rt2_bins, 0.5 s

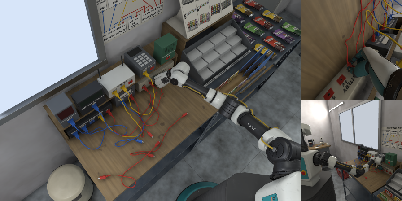R 495 -691 866, 29 -66 -69, 63 67 -39, 0, tips 16 37 124, 16 57 126, 6 45 63, -10 43 56, -22 42 51. Base. Camera 502 107 1967, 2 -51 -86, -99 -12 5

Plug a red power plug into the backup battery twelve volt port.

0 129 128 130 128 128 128 255 128 128 128 128 128 128 128 128 128 128 128 128 128 128 128 128 128 128
